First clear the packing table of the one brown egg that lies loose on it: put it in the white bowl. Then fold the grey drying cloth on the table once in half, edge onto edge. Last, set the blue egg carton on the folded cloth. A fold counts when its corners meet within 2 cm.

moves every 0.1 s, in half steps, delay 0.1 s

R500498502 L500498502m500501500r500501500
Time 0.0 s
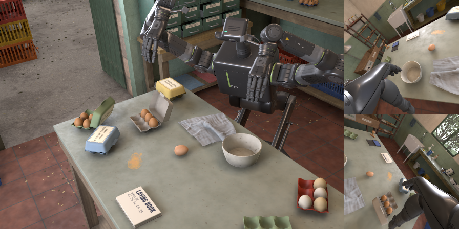C532 R477654617500600500448500415096t515488623i521606624m504606625r487607622l472604602e465655694 L567679570500600500552500585096t515512623i521394624m504394625r487393622l472396602e650667581

L490502499t500494501i500506501m500506500r500506500l500504502
L471508495500498500500t500489501i500511501m500512500r500512500l500509504
L443518489500494500500t500488501i500512501m500512500r500512500
L416524484500492500500t500496500i500502500m499500500r500506500l500504502
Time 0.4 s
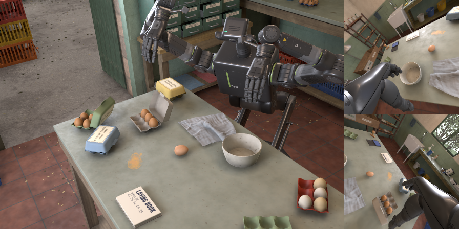C532 R477654617500600500448500415096t515488623i521606624m504606625r487607622l472604602e465655694 L564681569500600500551500586085t515503624i521404626m504403625r488403622l472402605e648667580

R500498502 L400530480500490500500t500486501i500506501m500503500r500505500l501505502
L395532478498490500500t500497500i500502500m500504500r500503500
L396532480498488500500t500498500i500503500r500503500e405492495
L396530480498488502500i500501499m500504500l500501501e402492501
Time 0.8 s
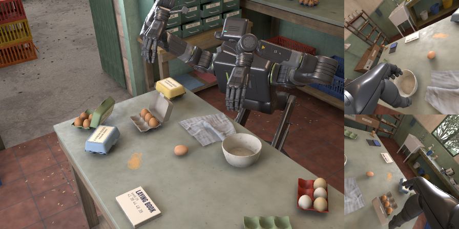C532 R477654617500600500448500415096t515488623i521606624m504606625r487607622l472604602e465655694 L544687565501600500545500589071t515494625i521409626m504408625r488409622l473408608e632665577

L395530478498488502500t500490500i500503500
L395532478500488502500t501475498i500511501m500506500
L397534478500488502500t500497500i500503500m500502500
L397532478498488502500t500512500i500497499m500499500
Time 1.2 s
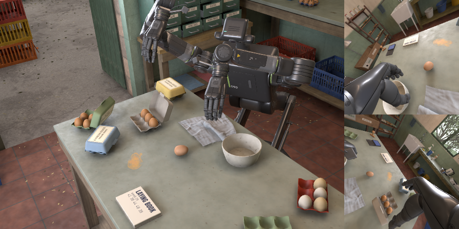C532 R477654618500600500448500415096t515488623i521606624m504606625r487607622l472604602e465655694 L522694561500600501538499593050t516480624i521416626m504413625r488410622l473409608e611665578

L397536478498488500500t499516500
L399542478498490500500m500498500e389528533
L410554479498490500500e399536534
L420564482498492502500
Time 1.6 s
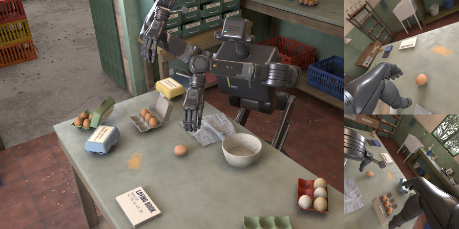C532 R477654618500600500448500415096t515488623i521606624m504606625r487607622l472604602e465655694 L501702556501600500530500595069t515495624i521411625m504411625r488410622l473409608e589669583

L445568487500494502500
L473560493e466550499
L494538497
L502516500
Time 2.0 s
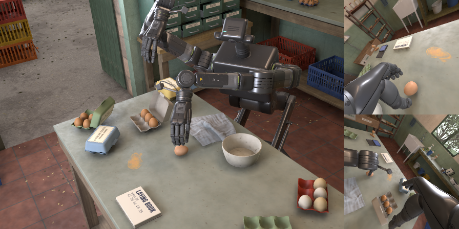C532 R476654618500600500448500415096t515488623i521606624m504606625r487607622l472604602e465655694 L491715554501600501527499596070t515496624i521411625m504411625r488410622l473409608e576678587

hold
hold
hold
hold
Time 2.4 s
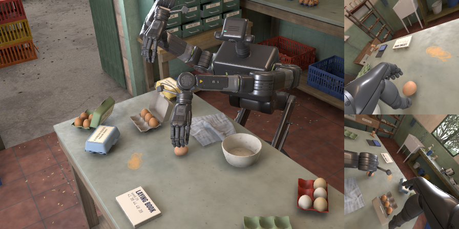C532 R477654618500600500448500415096t515488623i521606624m504606625r487607622l472604602e465655694 L491716554500600500527500596070t515496624i521411625m504411625r488410622l473409608e576679586

hold
L506496501
L506494501
hold
hold
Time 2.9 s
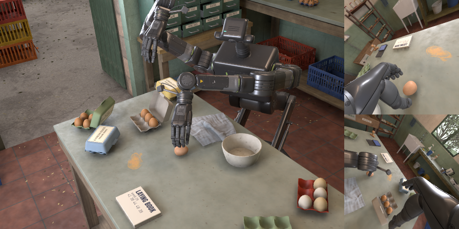C532 R477654618500600500448500415096t515488623i521606624m504606625r487607622l472604602e465655694 L491716554500600500527500596070t515496624i521411625m504411625r488410622l473409608e577679586

hold
L504512500t500496500i500504500m500503500r500503500l500503501
L504526500t500495500i500506500m500505500r500505500l500505501
L502540498t500495500m500505500r500505500
L502542498t500495500i500503500m500501500l500502500
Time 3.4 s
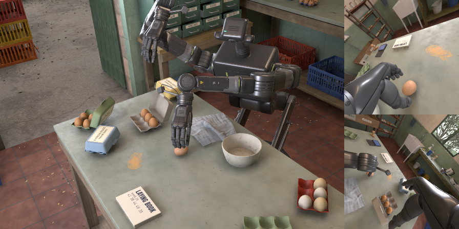C532 R477654618500600500448500415096t515488623i521606624m504606625r487607622l472604602e465655694 L491719554500600500527500596064t515493624i521415625m504413625r488413622l473412609e577681585

L502540498t501486499i500507500m500503499
L502536498t500499500i500500501m500501500r500501500
L502526498t500504500i500498500
L504518498
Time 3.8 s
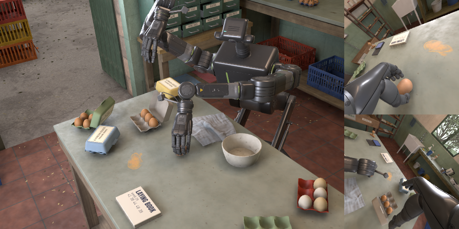C532 R477654618500600500448500415096t515488623i521606624m504606625r487607622l472604602e465655694 L491727553500600500527500596050t516483624i521420626m504417625r488416622l473414609e577685584

L504506500
L502502502
hold
L502498502
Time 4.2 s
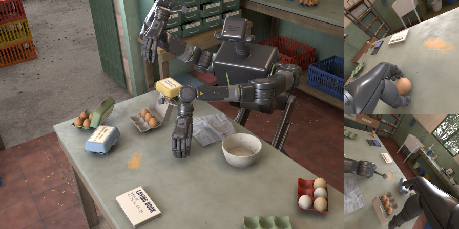C532 R477654618500600500448500415096t515488623i521606624m504606625r487607622l472604602e465655694 L491730553500600500527500596058t515489624i521417625m504416625r488416622l473414609e578686583

hold
Lt500495500i500505500m500505500r500505500l500504500
hold
Lt500495500i500505500m500505500r500505500l500503500
Lt500496500i500505500m500505500r500505500l500503500
